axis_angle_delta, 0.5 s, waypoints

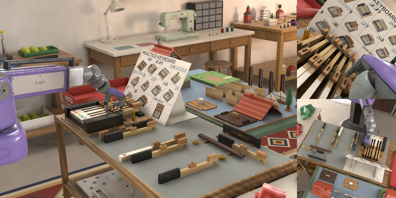R 615 354 73, 2 2 -100, 99 11 2, 29, tips 15 13 122, 15 78 123, 6 36 86, -8 31 78, -18 32 70. Base. Camera -21 -1326 714, 41 86 -31, 90 -44 -4

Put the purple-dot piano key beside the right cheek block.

position: 0.0 0.0 0.0; rotation: -0.31 -0.91 0.26 0.7; gripper: 1.3; thumb: 0.1 1.2 -0.1; index: 0.1 -1.2 0.0; middle: 0.0 -0.1 -0.3; ring: 0.0 -0.1 -0.3; little: 0.1 0.0 -0.2
base: 0.0 0.0 0.0
